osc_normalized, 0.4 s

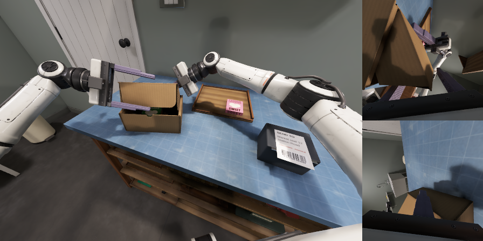R 651 -29 74, 20 81 -55, -45 -41 -79, 0. L 527 8 157, -17 -95 -25, 44 -30 85, 94. Base. Head -13 41. Camera 152 -18 353, 73 -16 -66, -22 -98 0

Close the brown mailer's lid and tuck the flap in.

[0.000, 0.000, 0.000, 0.000, 0.000, 0.000, 1.00, 0.019, -0.003, -0.004, 0.004, 0.071, 0.019, -0.47, 0.000, 0.000, 0.000, 0.000, 0.000]
